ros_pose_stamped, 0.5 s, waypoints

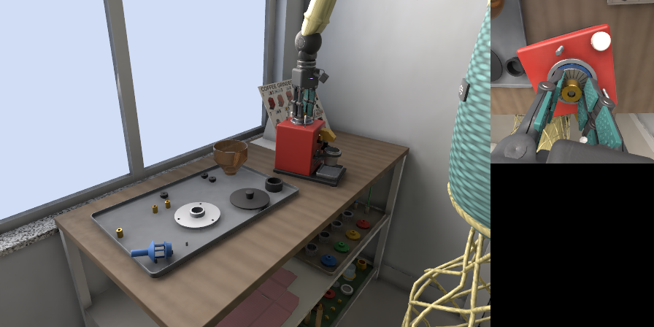R 587 -491 1013, -1 0 -100, -58 -82 1, 31. Base. Camera 301 628 1327, 38 -83 -42, -91 -42 1
pose: {position: {x: 0.5867, y: -0.4908, z: 1.0133}, orientation: {x: 0.953, y: -0.303, z: -0.003, w: 0.002}}
gripper: {position: 0.0308}
base: {forward: 0.0000, left: 0.0000, turn_left: 0.000}

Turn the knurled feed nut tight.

pose: {position: {x: 0.5868, y: -0.4913, z: 1.0129}, orientation: {x: 0.960, y: 0.279, z: -0.004, w: -0.001}}
base: {forward: 0.0000, left: 0.0001, turn_left: 0.000}
